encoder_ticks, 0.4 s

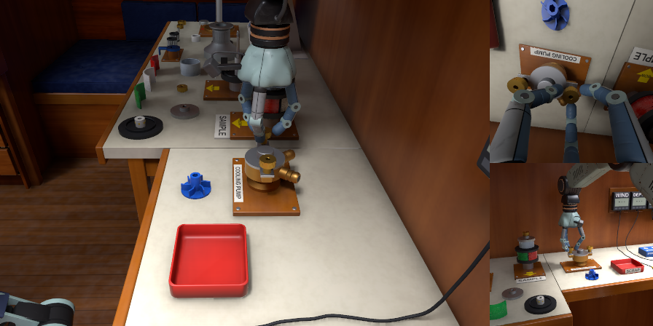R joints -2 37 64 -1 69 -58, 599 17 95, 0 -1 -100, 51 86 -1, 31, tips 0 -23 147, 20 12 147, -20 11 146. Torso joints 210. Camera 436 -530 410, 19 80 -56, 98 -22 2
2029,2473,2778,2041,2827,1391,31,0,-23,147,20,12,147,-20,11,146,210

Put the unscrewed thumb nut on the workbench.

2030,2475,2773,2044,2832,1963,31,0,-24,147,19,12,147,-20,11,146,210
